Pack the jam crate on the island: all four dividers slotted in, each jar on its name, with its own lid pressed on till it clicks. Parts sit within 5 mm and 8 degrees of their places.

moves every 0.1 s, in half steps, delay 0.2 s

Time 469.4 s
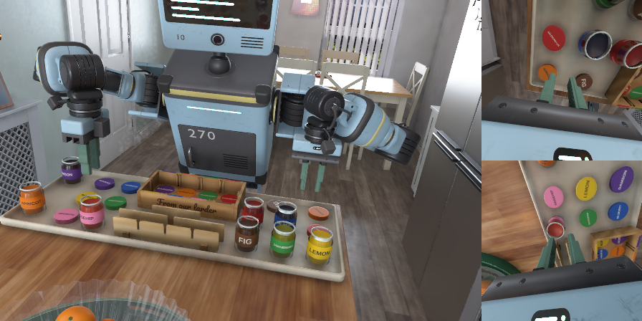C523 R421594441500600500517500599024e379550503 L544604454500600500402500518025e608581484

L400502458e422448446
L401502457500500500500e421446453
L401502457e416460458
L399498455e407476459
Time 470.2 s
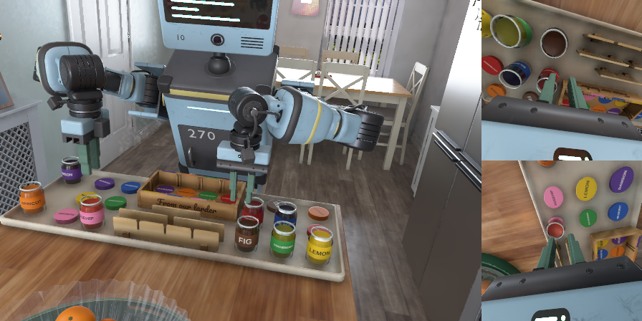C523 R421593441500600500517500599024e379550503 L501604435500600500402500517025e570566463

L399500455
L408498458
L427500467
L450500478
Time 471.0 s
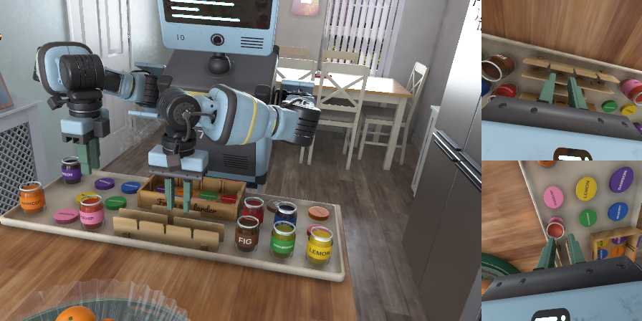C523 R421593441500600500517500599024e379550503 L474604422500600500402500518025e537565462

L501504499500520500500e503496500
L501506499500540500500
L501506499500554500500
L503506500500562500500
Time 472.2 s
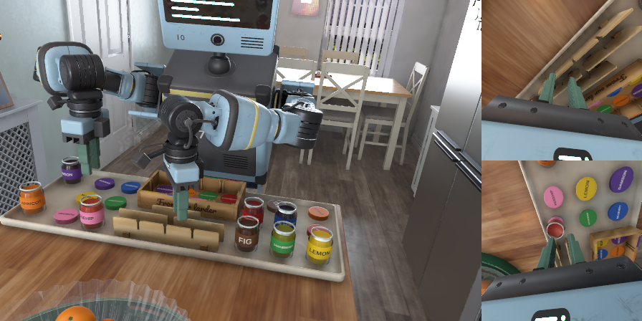C523 R421593441500600500517500599024e379550504 L475608422499600500474500597025e539567462

L500532500500556500500
L500544500500542500500
L501546499500524500500e507518498
L501540499500508500476
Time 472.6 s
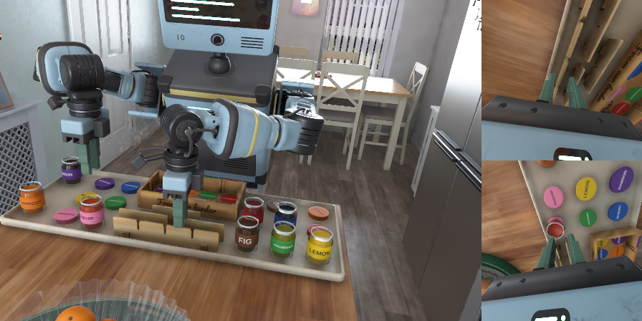C523 R421593441500600500517500599024e379550504 L475614422499600500515500599025e540571461

L500522500
hold
hold
L500494500
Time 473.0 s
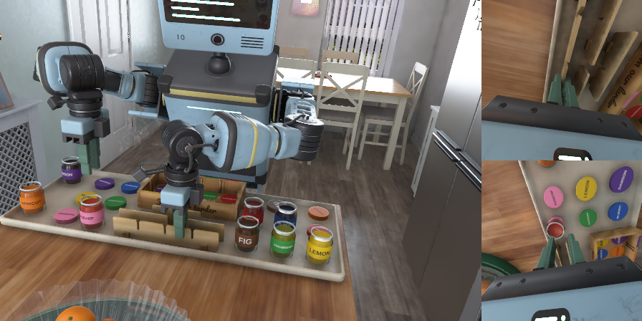C523 R421593441500600500517500599024e379550504 L475620422499600500518500598003e541573461

L500468500
L502438507
L508422532
L515426560
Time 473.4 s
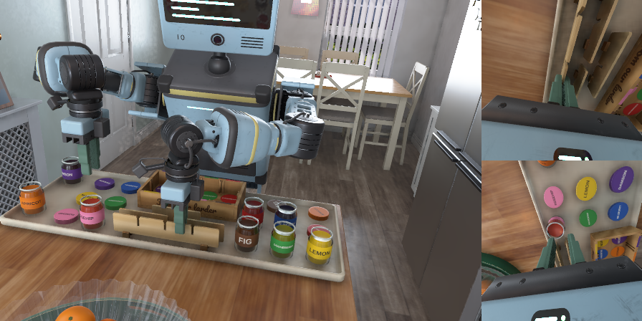C523 R421593440500600500517500599024e379550504 L475613422499600500518500598003e541570461

L520440584e550472500
L523460598e555466502
Re501498499 L525472605e557462507
L526480609e548470507
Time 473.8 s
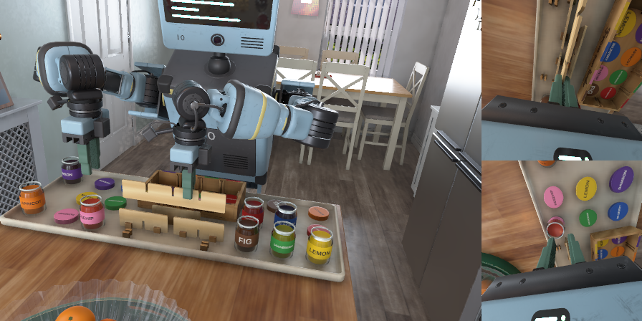C523 R421593441500600500517500599024e379550503 L479600438499600499518501598003e551563462

L526494609e541484506
L525502605e534492505
L518516580e518506501
L512528552
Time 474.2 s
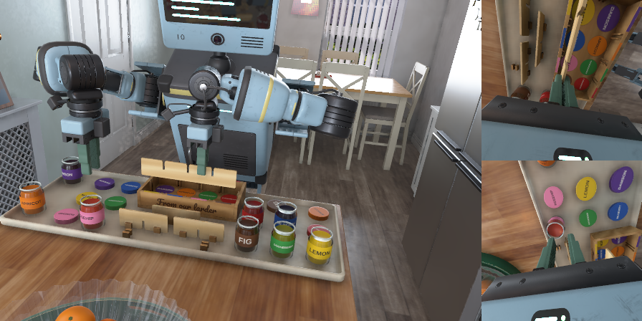C523 R421593441500600500517500599024e379550504 L484598461499600499518501598003e560558463

L505522527
L502508510
hold
hold
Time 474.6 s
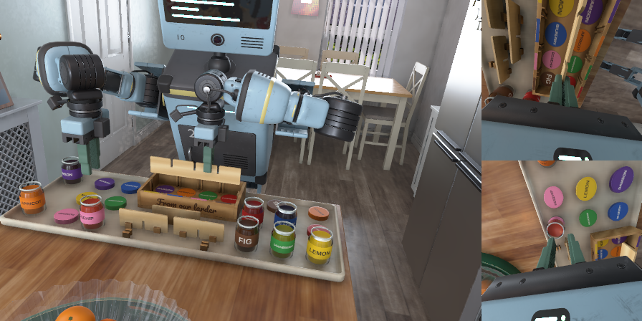C523 R421593441500600500517500599024e379550504 L486602469499600500518500598003e561560463

R520514497 L500512500
R544530491 L500524500500498497500
R563546488500500497500 L500530500
R572552488 L500528500500500500500
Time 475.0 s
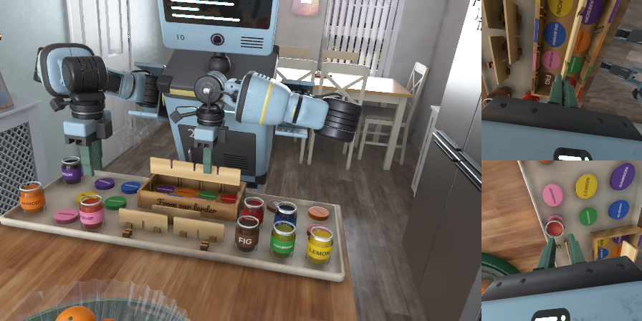C523 R426596440500600500517500599024e381551501 L486604469500600500517500598003e561562462

R573558489 L500528500
R568562489 L500530500
R544564491 L500534500
R523560496 L500538500
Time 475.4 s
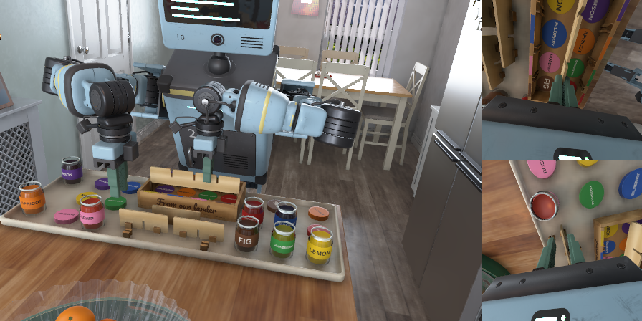C523 R441608437501600500517500599024e389556495 L486611469500600500517500598003e561565462

R508548500 L499534501
R503534500500500500476 L500526500500500500521
R500520500 L500514500
L500504500
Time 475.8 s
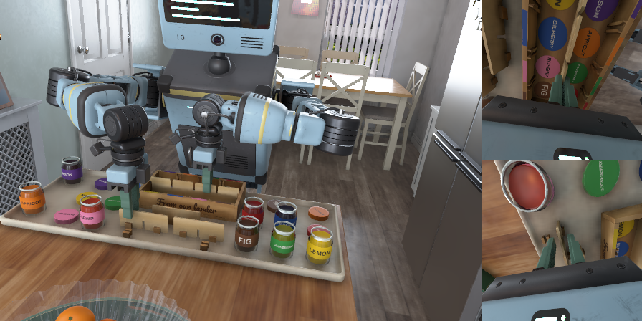C523 R444619437501600500517500599022e390561493 L485618469500600500517500598010e561569462

hold
hold
hold
R500494500 L500496500
R500468500 L500472500e500474503
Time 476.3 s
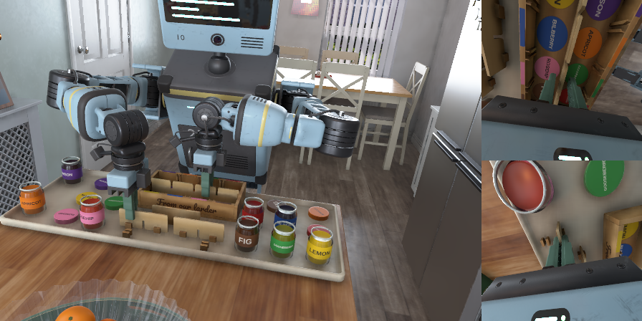C523 R444620437501600500517500599003e390562493 L485618469500600500517500598024e561570461

R499440504500496500500 L504446496e504466504
R491424519500476500500 L524440471e524472506
R483428536500454500500e474462525 L546452445e544484508
R483440544500442500500e468466528 L553460423e548488510
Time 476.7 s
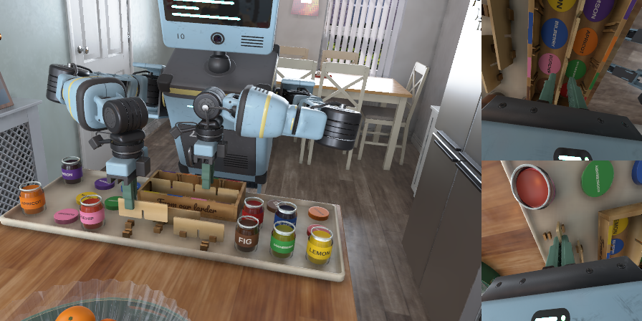C523 R443610438501600500510500600003e390557494 L488610466500600500517500598024e563565462

R490460546500438500500 L547468415e536492509
R497482547501434501500 L534478405e514498502
R507484545500434500500 L514480400e492496500
R516490545500432500500 L488488401e463496493
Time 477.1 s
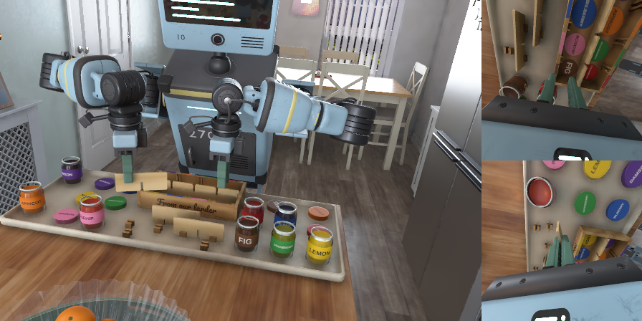C523 R441600448501600499465501594003e383552499 L497602449500600500517500598024e571563464

R524494542500434500500 L469498410e443496491
R534496540500434500500 L465516437
R544500538500434500500 L473528461
R555502538500434500500 L484522482499500501500
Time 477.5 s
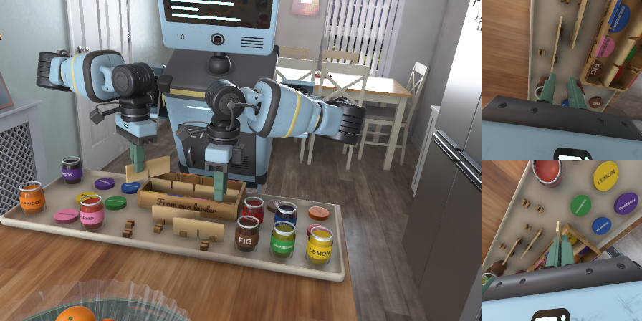C523 R445598457501600499424501566003e382552500 L493602430500600501518499598024e561563462

R559506533501438501500
R553514528501448501500
R540520518501464499500
R522516509501480499500
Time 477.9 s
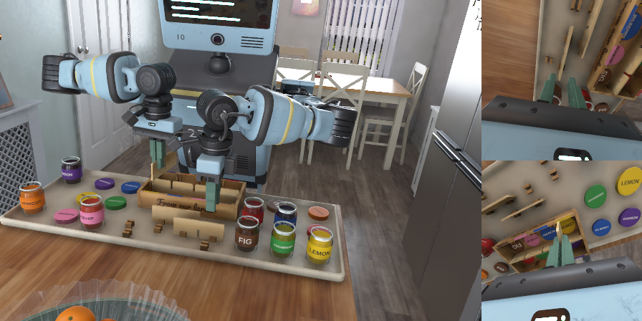C523 R457600465500600500403500526003e387554496 L492604428499600500518500598024e559564462

hold
hold
hold
R501514499 L500516500
R501528499 L500532500
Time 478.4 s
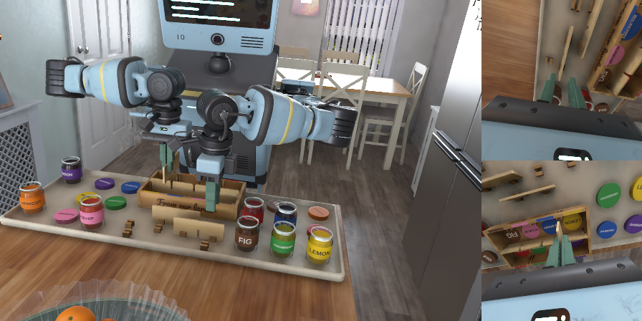C523 R460602466500600500401500517003e389555495 L491604428499600500517500598024e559564462

R500536500 L499544499
R500536500497500500500e494510500 L499548499
R500542500 L500546500
R500544500500500500500 L500538500
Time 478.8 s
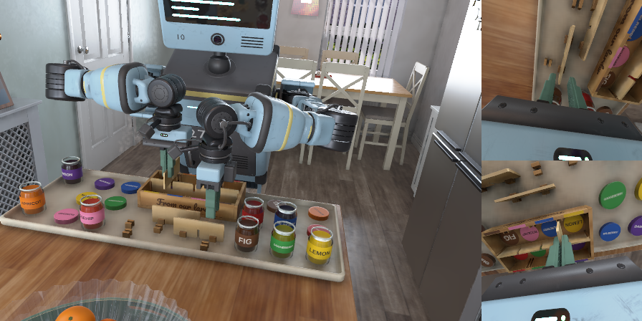C523 R460608466500600500401500517003e388558494 L491611428499600500517500598024e560568461

R500544500 L500528500
R500534500500500500521 L500522500500500500476
R500520500
L499504501
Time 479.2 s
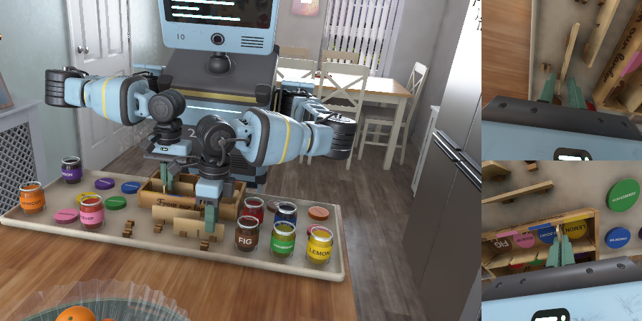C523 R460617466500600500401500517003e388562494 L491619428500600500517500598024e560572461

hold
R500496500 L500496500
R500470500 L500468500
R496444499500506500500 L503436503500496500500e500462503
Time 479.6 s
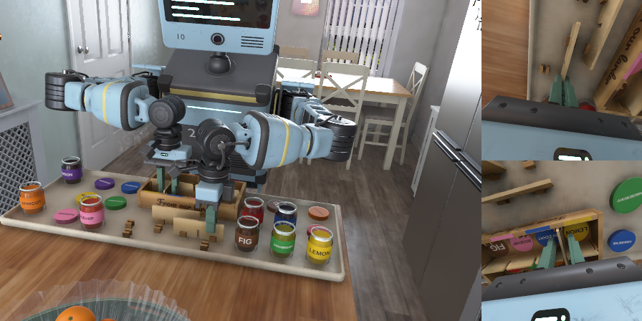C523 R460618466500600499401501517024e388563494 L491620428500600500517500598003e560572461

R480440489500528500500 L518418519500478500500e520450508
R465452481500552500500 L532418539500460500500
R462466476500564500500 L540434551500444500500
R468476473500564500500e492478512 L539460561500436500500
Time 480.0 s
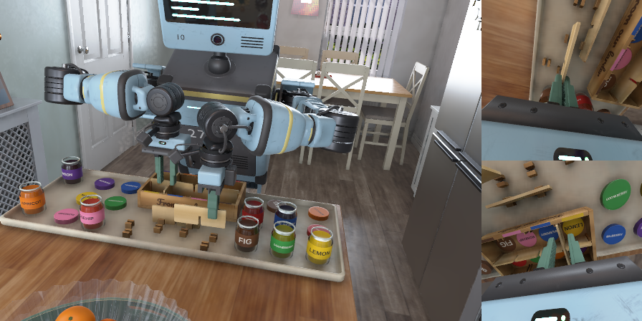C523 R457608464500600499405501531024e386557496 L494606431500600500506500600003e564563463

R479482470501566499500 L532474565501432501500
R489484471500564500500 L522482567503432500500
R497488468500564500500 L512490569503432500500e527482512
R505488466500564500500 L502494571500432500500e517476511
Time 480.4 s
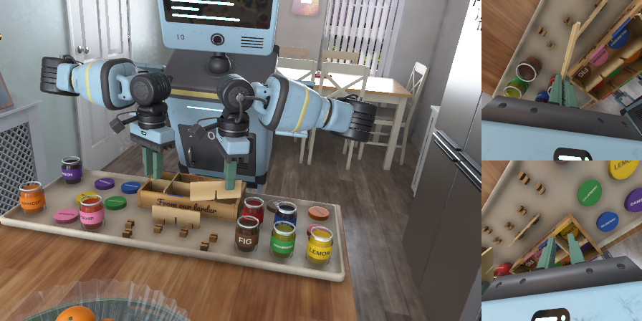C523 R451603458501600500431501572024e385554498 L501598444499600499460500592003e574560465

R514490464500566500500 L493498572500432500500
R523492464500566500500 L484500573503430500500
R531500461500564500500 L474508574503432500500
R537506461500562500500 L467512573501434501500
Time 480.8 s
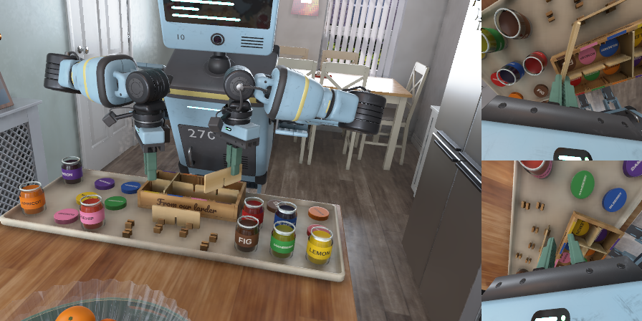C523 R453600451501600500472500596024e391551495 L501597459500600499421500561003e576556467

R534518469500550500500 L471522560500448500500e474482498
R528526479499534499500 L477530542500464500500
R514520488497518500500e515498495 L485522522501480501500
R504508496e506494500
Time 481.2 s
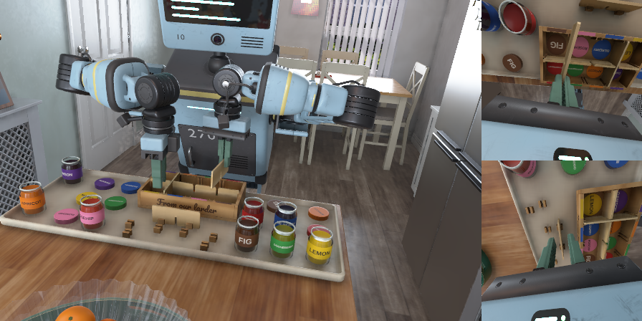C523 R460603444501600500513500599024e400552491 L495600473500600500403500523003e570553466

R500498500500500500500
hold
hold
R500516500 L501514499
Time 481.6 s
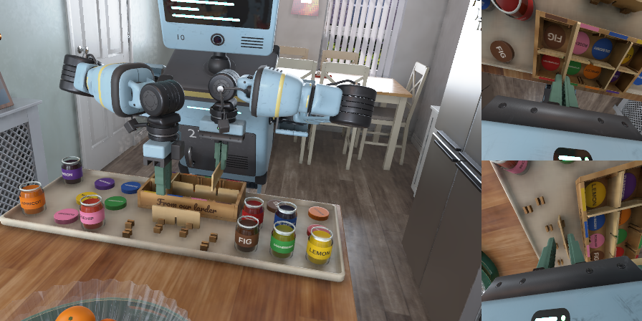C523 R462604443500600499518500598024e401551491 L493602475499600501402499518003e570553466

R500532500 L501528499499500499500
R500544500 L501536499
R497548500 L500536500
R499544501501500499500 L500540500
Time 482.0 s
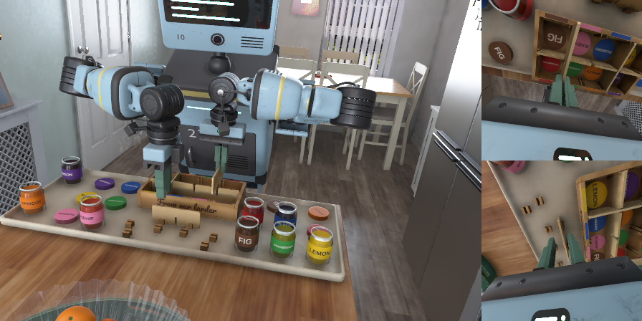C523 R462609443501600500518500598024e401554490 L493606475500600500402500518003e570556465

R500538500 L500542500
R501528499 L500540500
R500522500500500500476 L500536500500500500521
R500510500 L500520500
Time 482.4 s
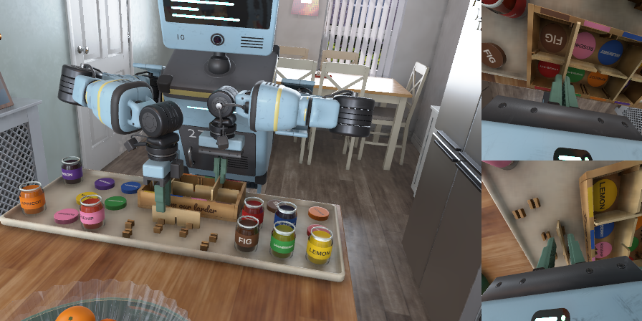C523 R461618443501600500518500598024e400559489 L493614475500600500402500518003e570560464

R500504500 L500506500
hold
R500496500 L500496500
R500470500500498500500 L501472499
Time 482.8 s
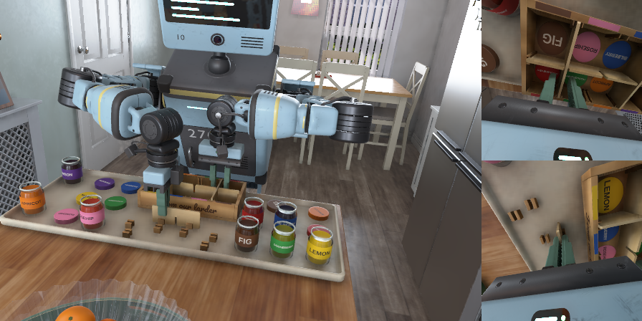C523 R461620443501600500518500598003e400559489 L493618475500600500402500518024e570562464

R500442503500494500500 L505446494500502500500
R498430514500472500500 L532444475500510500500e533476514
R497436527500450500500 L558458453501518499540e563486521
R501450531500438500500 L573472437500522500540
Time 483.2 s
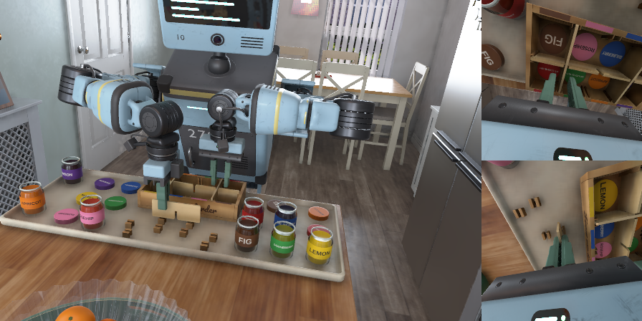C523 R461612443501600500513500599003e399555490 L494611474500600500402500519024e573558466

R504466531500436500500 L576480431500524500536
R507478531501434501500e495490506 L577486429500526500500
R512480531500434500500e500490503 L575488428500528500500
R519484529500436500500e503496500 L574490430499528499500
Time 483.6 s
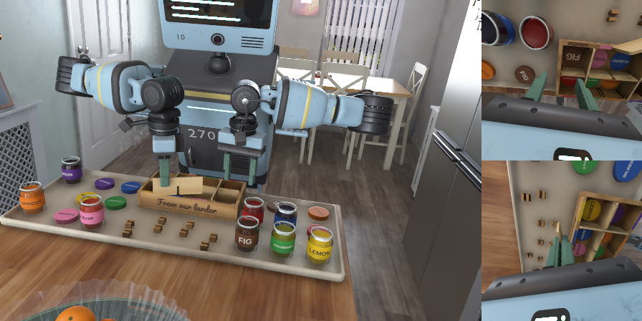C523 R461602450501600500468500595003e397552492 L510605460499600500406499535068e588560471

R522486529500434500500e504500498 L574490427499528499500
R526490527500434500500e510502495 L571492424500528500500
R531492526500434500500e518502492 L570492423500530500500
R535498524500436500500e520506491 L568492421499530499500
